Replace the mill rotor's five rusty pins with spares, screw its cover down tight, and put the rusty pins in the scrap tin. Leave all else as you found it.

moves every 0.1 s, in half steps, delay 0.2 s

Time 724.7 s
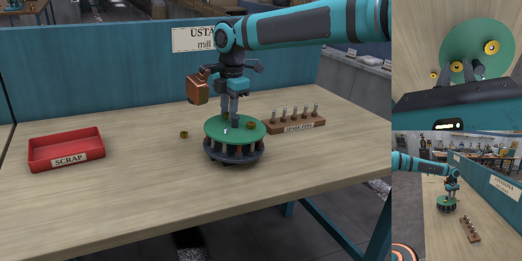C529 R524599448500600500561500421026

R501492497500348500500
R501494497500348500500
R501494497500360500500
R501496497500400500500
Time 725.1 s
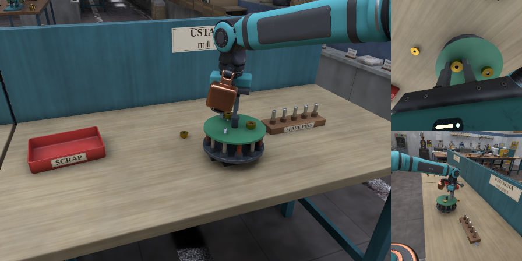C529 R524599448500600500598500479026

hold
hold
hold
hold
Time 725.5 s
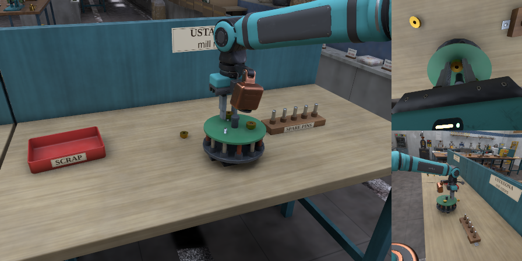C529 R524599448499600500591501541026

hold
hold
hold
R499496498
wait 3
R499476498500514500500
R498456501500534500500
R486436512500568500500
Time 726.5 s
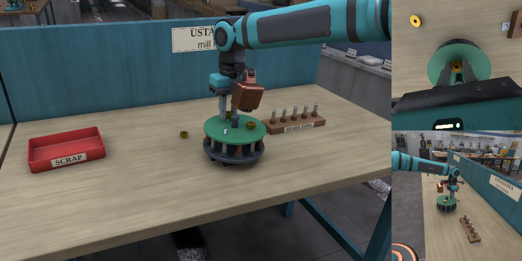C529 R524599448500600500591500542026

R470436529500596500500
R451460549500620500500
R439490565500634500500
R431522573500642500500
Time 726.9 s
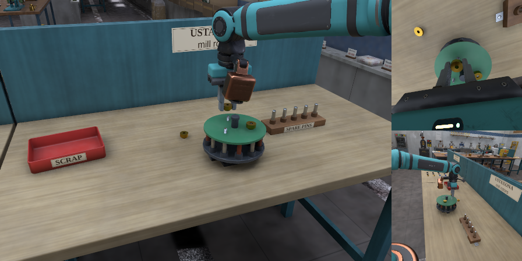C529 R522591449500600500599500516026

R431542573500646500500
R436560568501648502500
R442572563501648502500
R452586551503648501500
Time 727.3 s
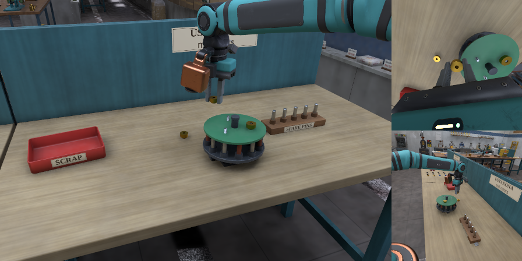C529 R512592460500600499584499446026

R459594543502646499500
R471598531502642499500
R479596520501632502500
R488584511501610502500
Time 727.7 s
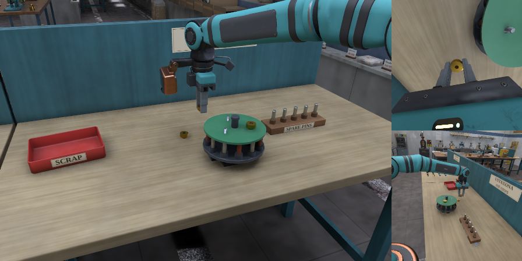C529 R504604469500600499521499402026

R495568503501584502500
R498552501500552500500
R499542498
R501526497
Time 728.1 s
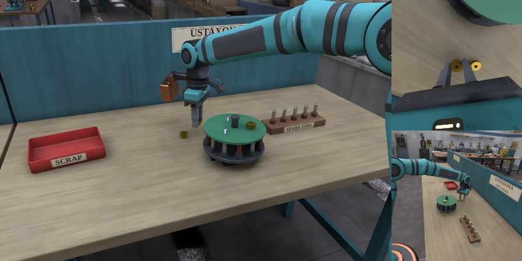C529 R501618472500600499459499409026

R499514498
hold
hold
hold
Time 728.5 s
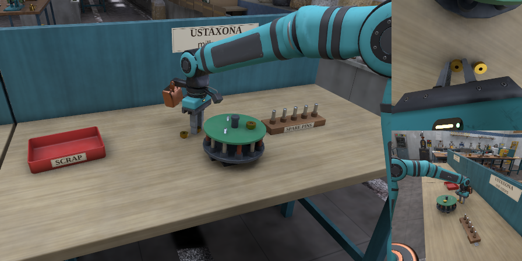C529 R501624472500600499449499414026

hold
R501498497502500499511
hold
hold
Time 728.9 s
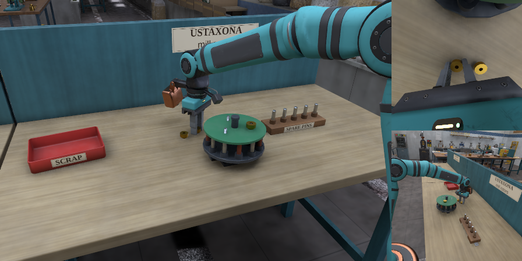C529 R501624472500600499449499414030

hold
R502484499500506500500
R502462499500516500500
R504434496500542500500
R509412491500578500500
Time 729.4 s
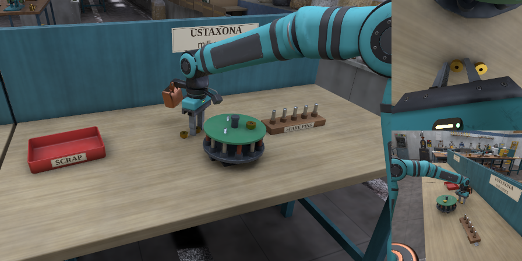C529 R501624472500600500449500414037

R517400480500610500500
R529400469500632500500
R540404460500642500500
R551412450500646500500
